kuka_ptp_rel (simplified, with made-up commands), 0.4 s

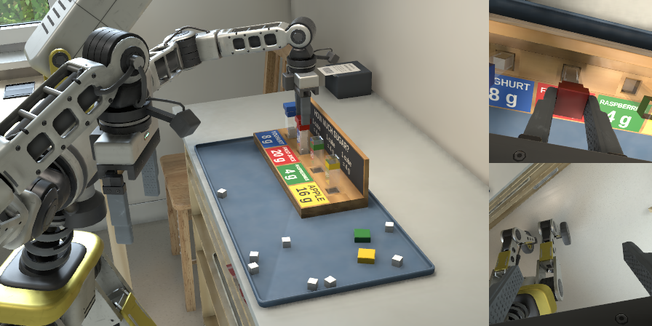R joints 158 69 -111 119 133 -115 55, 260 -292 1178, 0 0 -100, 0 -100 0, 110. L joints 88 80 -79 87 89 -99 29, 404 499 976, 0 0 -100, 38 -93 0, 31. Torso joints 385. Base. Camera 548 -1032 1624, -17 88 -45, 99 16 -6

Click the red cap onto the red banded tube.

R: PTP_REL {A1 0.02, A2 0.08, A3 0.00, A4 0.07, A5 -0.01, A6 -0.01, A7 0.01}
L: PTP_REL {A1 -0.74, A2 0.07, A3 -0.28, A4 0.12, A5 -0.04, A6 1.03, A7 0.05}
L: GRIP(43.6)
